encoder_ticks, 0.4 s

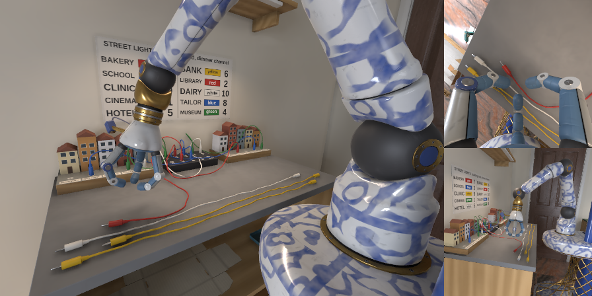R joints -63 28 -35 107 40 47 86, 418 322 74, 1 27 -96, 15 -95 -26, 29, tips 0 -22 133, 19 11 132, -20 12 133. Torso joints 492. Base. Camera -41 406 279, 79 -57 -25, -57 -82 4
1328,2369,1653,3271,2509,2580,3032,29,0,-22,133,19,11,132,-20,12,133,492,0,0,2048

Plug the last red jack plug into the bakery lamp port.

1308,2391,1674,3303,2570,2533,3101,29,0,-22,133,19,11,133,-20,12,133,492,0,0,2048
